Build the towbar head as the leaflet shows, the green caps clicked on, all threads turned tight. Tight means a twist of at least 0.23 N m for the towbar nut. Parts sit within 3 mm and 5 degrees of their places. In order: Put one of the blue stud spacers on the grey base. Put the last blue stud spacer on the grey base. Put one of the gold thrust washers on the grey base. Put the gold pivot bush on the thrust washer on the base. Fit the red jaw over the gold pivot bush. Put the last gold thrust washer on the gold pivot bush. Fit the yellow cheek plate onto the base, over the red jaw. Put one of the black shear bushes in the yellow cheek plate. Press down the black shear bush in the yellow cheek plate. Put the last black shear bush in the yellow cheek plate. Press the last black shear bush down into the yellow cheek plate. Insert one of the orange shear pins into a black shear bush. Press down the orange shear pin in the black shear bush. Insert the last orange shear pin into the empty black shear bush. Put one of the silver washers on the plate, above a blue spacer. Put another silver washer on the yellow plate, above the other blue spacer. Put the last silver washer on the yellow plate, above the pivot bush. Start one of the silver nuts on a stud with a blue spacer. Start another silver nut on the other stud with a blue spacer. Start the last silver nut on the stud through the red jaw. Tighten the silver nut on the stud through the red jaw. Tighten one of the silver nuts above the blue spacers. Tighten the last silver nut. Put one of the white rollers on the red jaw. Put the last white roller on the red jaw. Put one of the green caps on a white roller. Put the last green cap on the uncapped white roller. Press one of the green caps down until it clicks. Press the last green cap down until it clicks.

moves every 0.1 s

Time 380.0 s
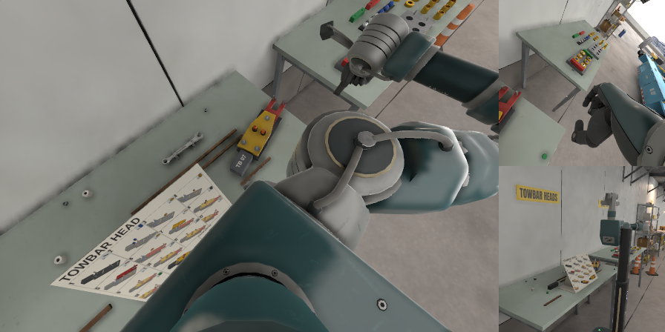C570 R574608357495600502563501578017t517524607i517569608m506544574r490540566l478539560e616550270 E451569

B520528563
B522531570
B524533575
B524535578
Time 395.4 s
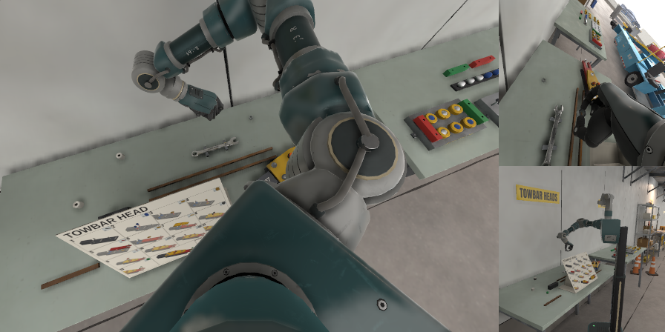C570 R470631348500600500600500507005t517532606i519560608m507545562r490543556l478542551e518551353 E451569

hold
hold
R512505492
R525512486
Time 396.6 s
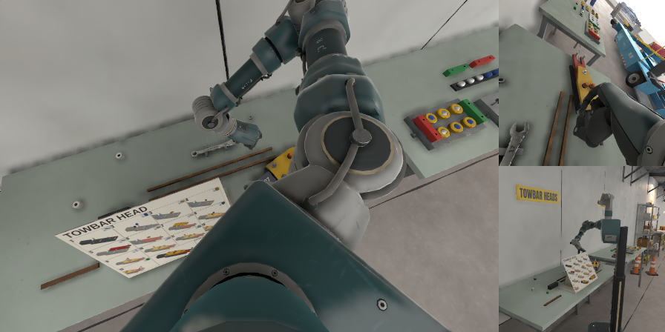C570 R505649330500600500600500507005t517532606i519560608m507545562r490543556l478542551e541558353 E451569

R542521476
R542522476e530515492
R540523477e531518490
R537523480e527517489
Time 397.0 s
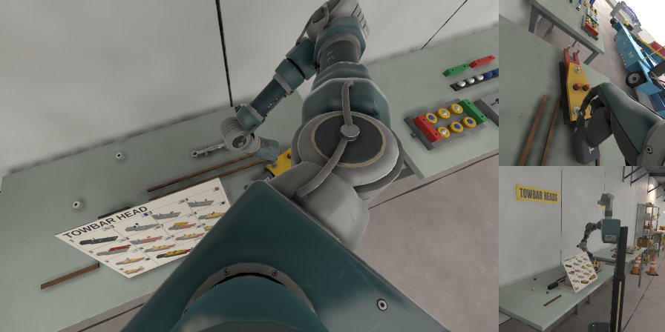C570 R523659321500600499600500507005t517532606i519560608m507545562r490543556l478542551e553565350 E451569

R525523486
R514522491t501504498
R505515496
hold
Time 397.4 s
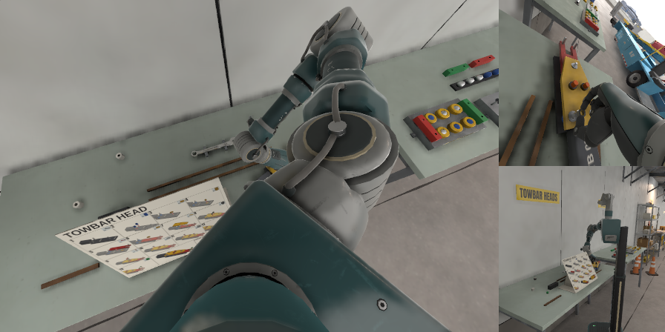C570 R530668317500600500600500507005t518532607i519560608m507545562r490543556l478542551e555570348 E451569

hold
hold
hold
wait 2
R499500500
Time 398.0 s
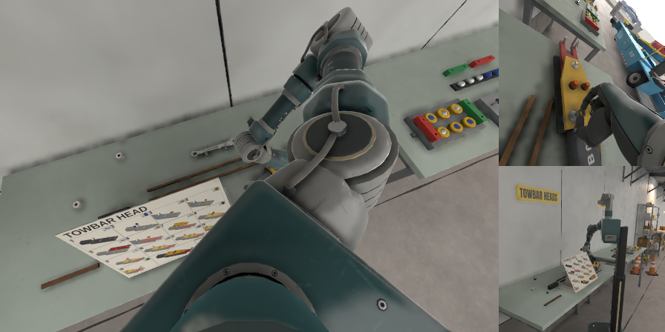C570 R530668317500600499600500507005t518532607i519560608m507545562r490543556l478542551e555570348 E451569

hold
hold
hold
R500503499500500499500
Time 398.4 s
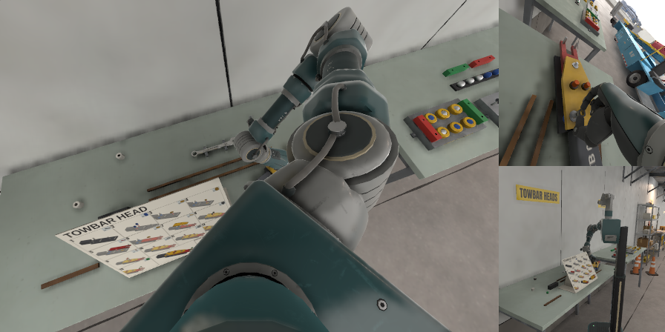C570 R530668318500600499600500507005t518532607i519560608m507545562r490543556l478542551e555570349 E451569

R500506500499500499500
R499506500499500499500
R500505499
R500504498
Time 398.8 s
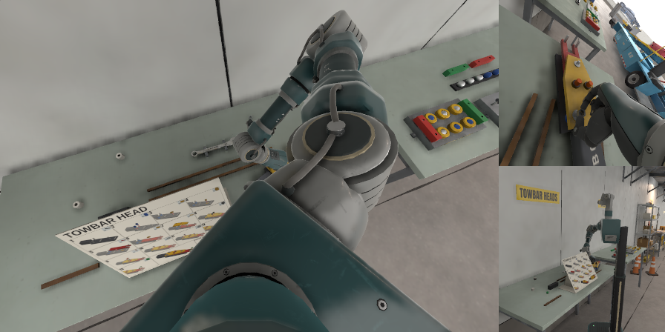C570 R530671318501600498600499507005t518532607i519560608m507545562r490543556l478542551e553571349 E451569

R501504498
R500503498
R500503499
R500503499
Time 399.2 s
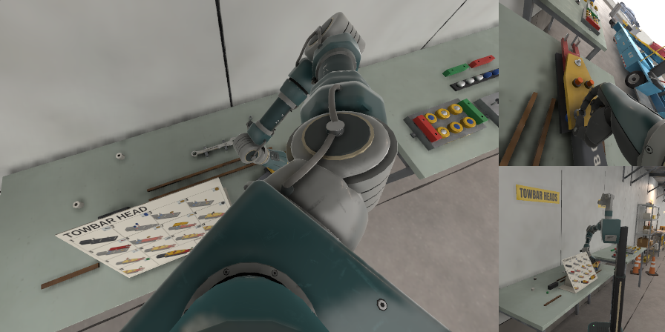C570 R530672318501600498600499507005t518532607i519560608m507545562r490543556l478542551e552572349 E451569

R500503499
hold
hold
hold
R499501499500520500500
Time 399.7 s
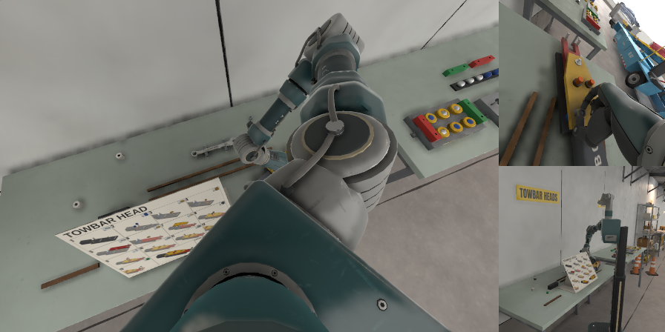C570 R530673318501600498600499505005t518532607i519560608m507545562r490543556l478542551e552572349 E451569

R499501498500539500500
R498501498501547500500
R498501498501548500500
R498501499500549500500e523488494
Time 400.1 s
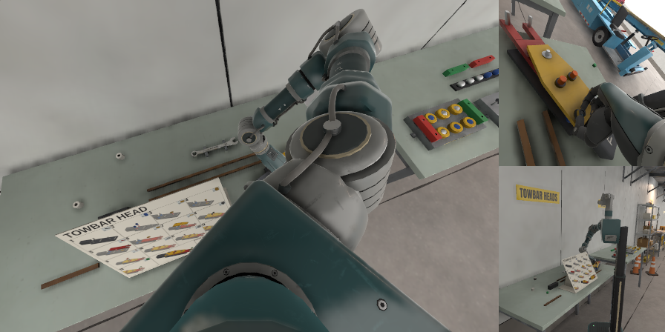C570 R529673318500600498581498441005t519532606i519560607m507545562r490543556l478542551e560570347 E451569

R498500499500549500500
R498500499501548500500
R498500499501544501500
R499500499500528501500
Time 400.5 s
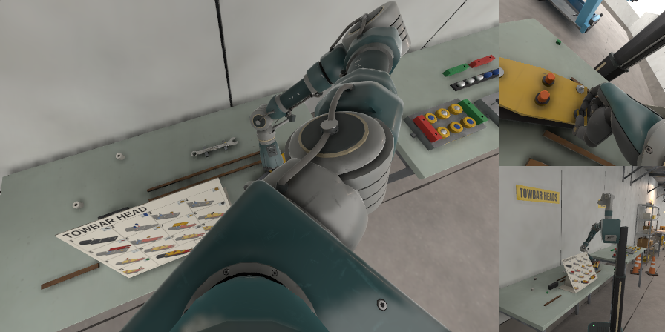C570 R528673318499600498529499404005t519532606i519559607m507545562r490543556l478542551e569565343 E451569

R499500499500512500500
R499500498
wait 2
Rt500502499i500496498
Rt499500500i500499500
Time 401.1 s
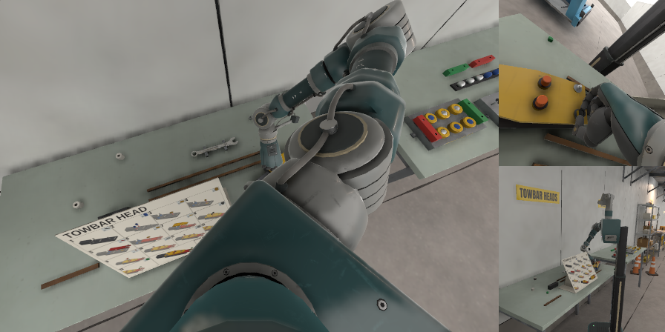C570 R528673318499600498524498403005t519532606i519559607m507545562r490543556l478542551e571564342 E451569

Rt500499500i500501500
Rt500498500i500502500
Rt500497500i500503500
Rt500497500i500503500
Rt499492501i499508500m500499504r500499502l500499503
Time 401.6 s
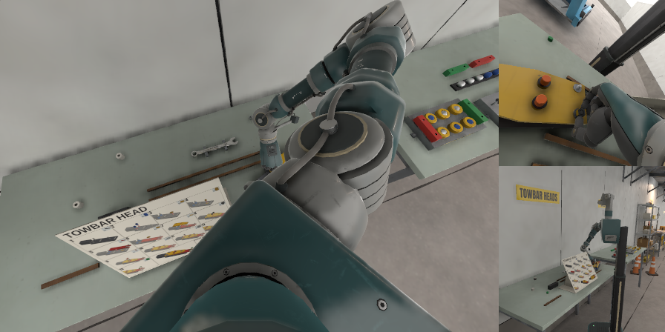C570 R528673318499600498524498403010t519529607i519563608m507545562r490543556l478542551e571564343 E451569

Rt498495500m500499506r500498506
Ri498505500m500500507r500499505l501498506
Rm500500506r500499503l501499503
R500492499500499500500t499501500m500500506r500500502
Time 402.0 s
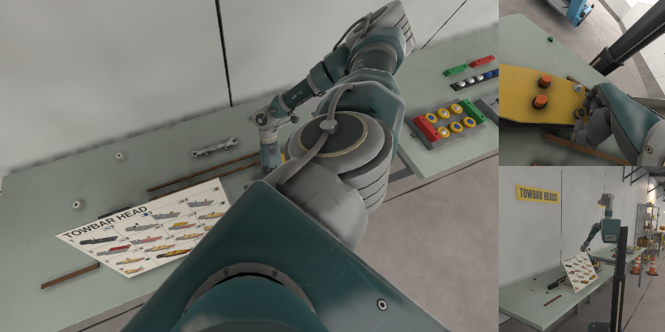C570 R528673318499600498524498403018t517524607i517569608m507544570r490541561l479540556e571564343 E451569

R498478498500496500500r500500502l500500502
R491466497500491501500r500500502l500500503
R482460494500487500500r500500502l500500502
R473460491500484500500r500500502l500500502
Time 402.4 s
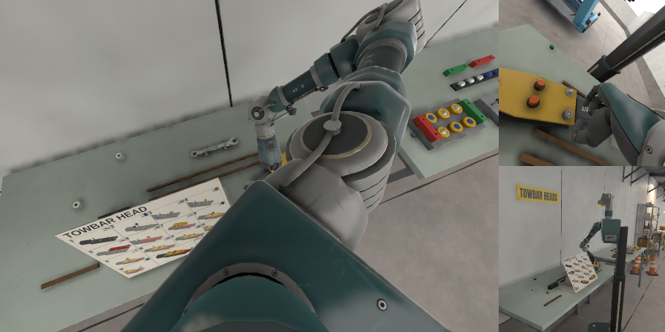C570 R524661317499600498535498407017t517524607i517569608m507544574r490541564l478539558e573561342 E451569

R467462490500482500500
R463466489500482500500e470502515
R461469488500483500500r500499501e463502517
R465474489500485500500e463503514
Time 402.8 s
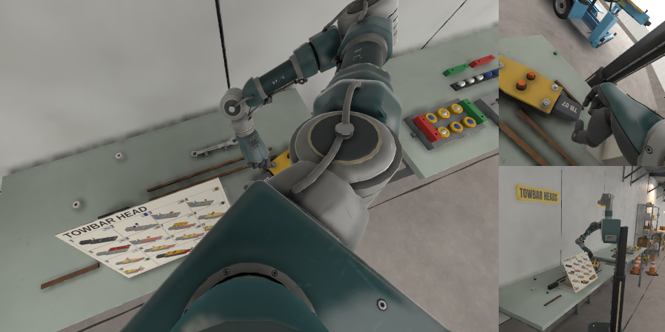C570 R510646313499600498558499419017t517525607i517569608m507544574r490541565l478539559e562561347 E451569

R472479490500487499500e469503511
R482487493500491500500
R492494496
hold
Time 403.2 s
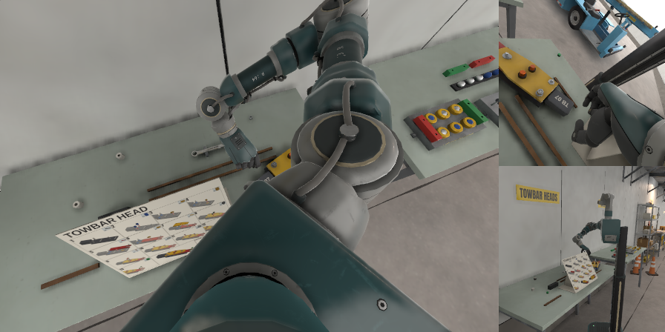C570 R502640310500600498569499427017t517525607i517569608m507544574r490540566l478539559e553562351 E451569

hold
hold
hold
R499500498
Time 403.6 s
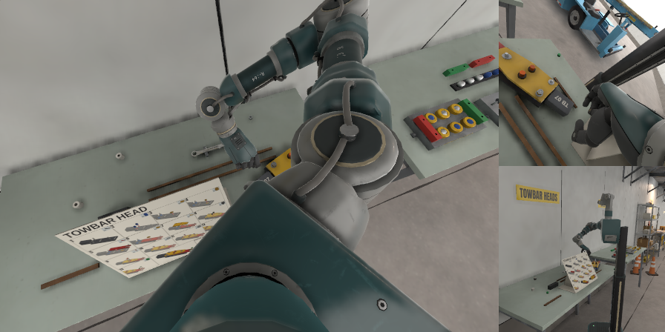C570 R502640310499600497568499427017t517525607i517569608m507544574r490540566l478539559e552562351 E451569

hold
hold
hold
R500502498
R500508498e501508500
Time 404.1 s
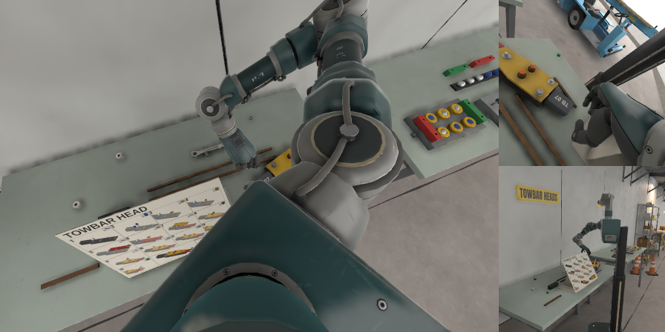C570 R502640310499600497568499427017t517525607i517569608m507544574r490540566l478539559e552562351 E451569

R500516499e501517499
R500522499e501522499
R500525499e500522500
R500525498e500523500
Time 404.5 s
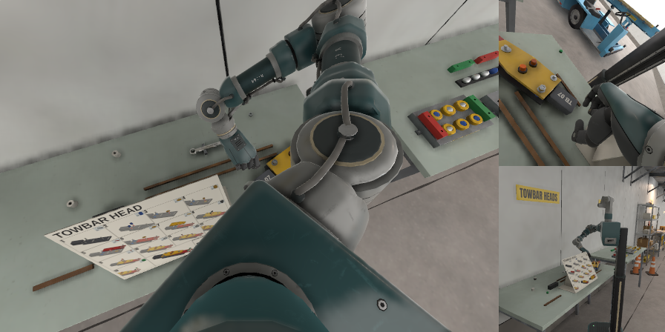C570 R502641310500600497568498427017t517525607i517569608m507544574r490540566l478539559e552563351 E451569

R500523499e501523500
R500523499e502523499
R500519499e502520499
R500517498e501518500
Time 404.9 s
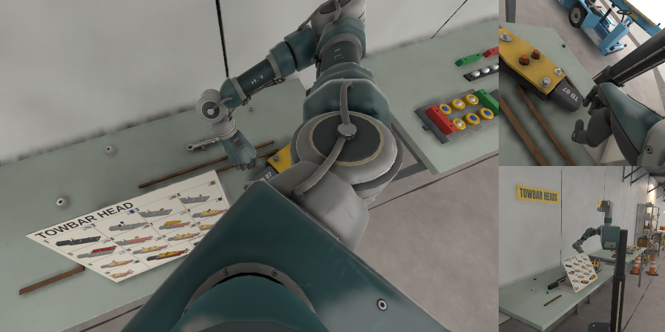C570 R501642310499600497568498427017t517525607i517569608m507544574r490540566l478539559e552564351 E451569

R500516498e502518500
R500513499e503518500
R500506499
hold
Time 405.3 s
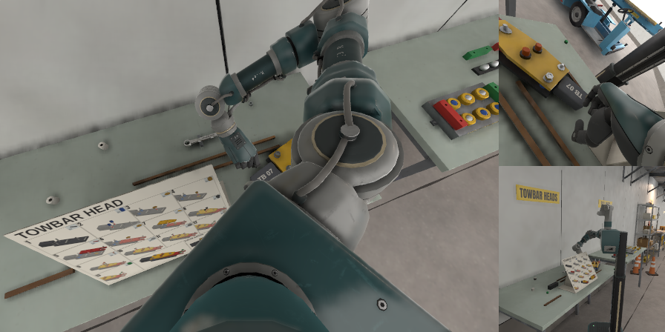C570 R502639310499600497568498427017t517525607i517569608m507544574r490540566l478539559e552562351 E451569

hold
hold
hold
R487502507501494500500
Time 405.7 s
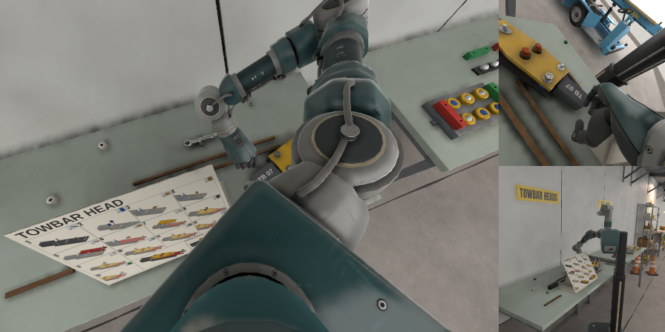C570 R501639310499600497568499427017t517525607i517569608m507544574r490540566l478539559e552562351 E451569

R473503516501487500500t500501499i500499500
R462504523500483500500
R459505524500482500500
R457506522501481500500
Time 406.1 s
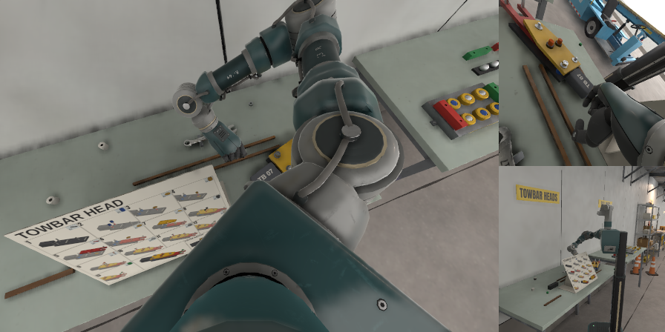C570 R488641319500600498583499444015t517526606i517568608m507544574r490540566l478539559e536564353 E451569

R456506519501480500500
R455505514501480500500
R453506508501481500500
R454507496501481501500e448503488
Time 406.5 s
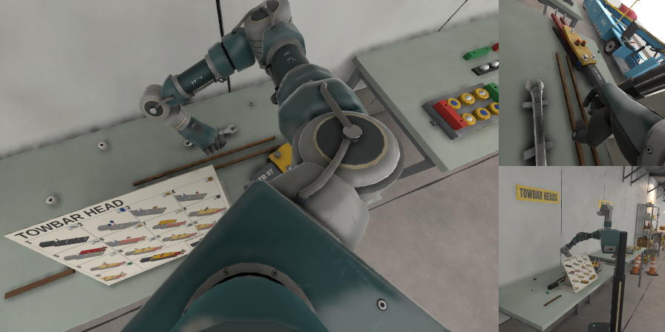C570 R469643326501600498595499469015t517526606i517568608m507544574r490540566l478539559e515567351 E451569

R456507485501481501500
R462506473501481501500
R469506463500481500500e452498480
R476505457500480501500e455494479
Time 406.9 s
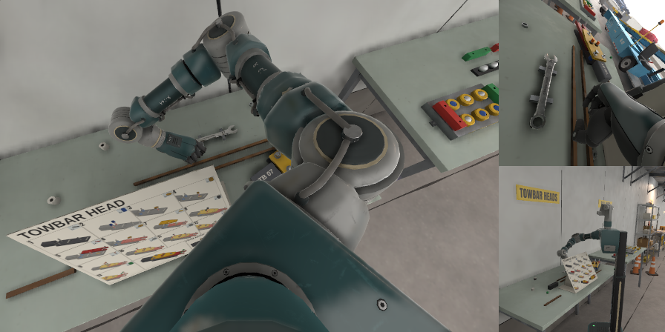C570 R453647316501600499600499497015t517526606i517568608m507544574r490540566l478539559e494568344 E451569

R479504455501481501500e461501477
R482505454500481501500e464508474
R482508456500481500500
R486514466500484500500
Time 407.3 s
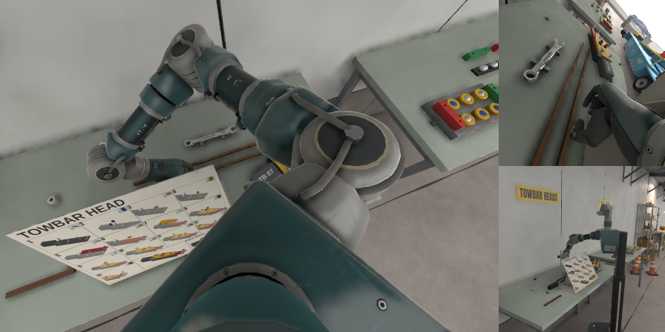C570 R444649298501600500597500525015t517526606i517568608m507544574r490540566l478539559e478570333 E451569

R491518478500489501500
R497513489500494501500
hold
R501500499500500500500
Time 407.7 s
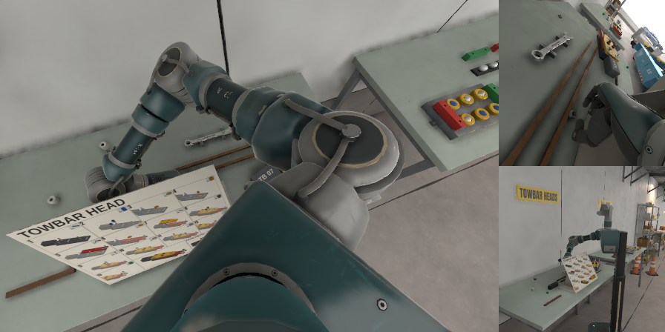C570 R442654292500600500594500535015t517526606i517568608m507544574r490540566l478539559e474573328 E451569

R500500499
R500500499
hold
hold
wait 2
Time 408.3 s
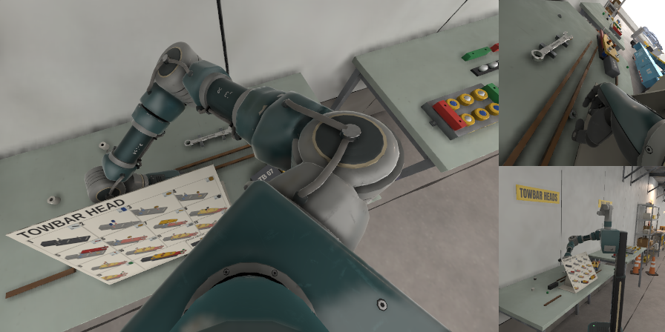C570 R442655292500600500594500535015t517526606i517568608m507544574r490540566l478539559e474573328 E451569

R501499499
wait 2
R500500499
hold
R500502499
R500509500500499500500
